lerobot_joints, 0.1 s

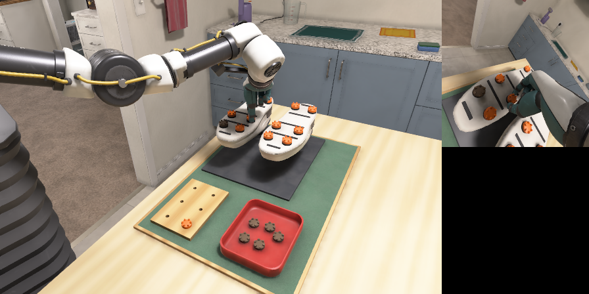R joints 62 14 36 38 -80 -59, 660 -295 1017, 0 0 -100, 68 74 0, 11, tips 15 28 125, 15 65 126, 6 43 74, -10 40 66, -21 39 60. Torso joints 453. Base. Camera 67 -824 1445, 55 62 -56, 73 -69 -4
{"j1.pos": 62.4, "j2.pos": 14.4, "j3.pos": 36.1, "j4.pos": 38.3, "j5.pos": -79.8, "j6.pos": -59.3, "grip.pos": 11, "thumb_x.pos": 15.1, "thumb_y.pos": 28.3, "thumb_z.pos": 125.1, "index_x.pos": 15.2, "index_y.pos": 64.8, "index_z.pos": 126.1, "middle_x.pos": 6.2, "middle_y.pos": 43.2, "middle_z.pos": 74.0, "ring_x.pos": -10.0, "ring_y.pos": 40.0, "ring_z.pos": 66.3, "little_x.pos": -21.0, "little_y.pos": 39.5, "little_z.pos": 59.7, "t1.pos": 453.0, "forward.pos": 0.0, "left.pos": 0.0, "turn_left.pos": 0.0}

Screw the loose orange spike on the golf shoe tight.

{"j1.pos": 62.1, "j2.pos": 14.3, "j3.pos": 36.8, "j4.pos": 38.3, "j5.pos": -79.9, "j6.pos": -58.6, "grip.pos": 0, "thumb_x.pos": 15.1, "thumb_y.pos": 32.3, "thumb_z.pos": 124.1, "index_x.pos": 15.3, "index_y.pos": 59.3, "index_z.pos": 125.9, "middle_x.pos": 6.1, "middle_y.pos": 43.3, "middle_z.pos": 74.2, "ring_x.pos": -10.0, "ring_y.pos": 40.0, "ring_z.pos": 66.3, "little_x.pos": -20.8, "little_y.pos": 39.5, "little_z.pos": 59.8, "t1.pos": 453.0, "forward.pos": 0.0, "left.pos": -0.1, "turn_left.pos": 0.0}
